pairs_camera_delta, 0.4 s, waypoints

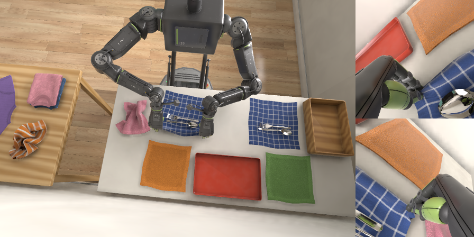R -99 42 1116, 0 28 96, -10 96 -28, 0, tips 12 53 123, 21 50 125, 3 54 127, -12 47 122, -28 49 109. L 137 82 1126, 0 29 96, 10 -95 29, 0, tips 15 -40 125, 22 -50 126, 5 -48 126, -13 -47 122, -28 -49 109. Base. Camera 1125, 0 -29 -96

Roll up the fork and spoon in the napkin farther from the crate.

R: position x=+0 y=+0 z=+0 grip=+1 thumb thumb_x=+7 thumb_y=+27 thumb_z=-15 index index_x=-2 index_y=-18 index_z=-9 middle middle_x=+2 middle_y=-12 middle_z=-6 ring ring_x=+0 ring_y=+1 ring_z=+0 little little_x=+0 little_y=+1 little_z=+0 | L: position x=+1 y=-13 z=-14 rotation rx=+0.3 ry=+0.5 rz=-0.2 grip=+1 thumb thumb_x=+4 thumb_y=-35 thumb_z=-18 index index_x=-4 index_y=+19 index_z=-9 middle middle_x=+0 middle_y=+9 middle_z=-5 ring ring_x=+0 ring_y=-1 ring_z=+0 little little_x=+0 little_y=+0 little_z=+0 | base forward=+0 left=+0 turn_left=+0.0
